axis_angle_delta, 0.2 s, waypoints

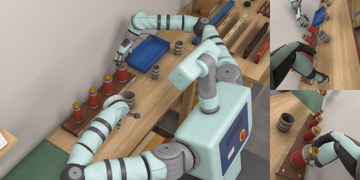R 611 -208 134, -1 1 -100, 25 97 1, 38, tips 13 17 104, 18 64 106, 5 70 106. L 418 103 163, 0 0 -100, -65 76 0, 69, tips 12 2 104, 18 -80 106, 3 -80 106. Base. Camera -167 884 1350, 38 -58 -72, -82 -57 3

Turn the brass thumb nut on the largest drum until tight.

right position: 3.0 -0.6 -0.2; rotation: -0.62 -0.11 -0.78 0.5; gripper: 3.3; thumb: 0.0 0.0 0.0; index: -0.1 -0.2 0.0; middle: -0.1 -0.8 -0.1
left position: 0.2 0.1 -0.1; rotation: 0.55 0.84 0.00 0.1; thumb: 0.0 0.0 0.0; index: 0.0 0.0 0.0; middle: 0.0 0.0 0.0
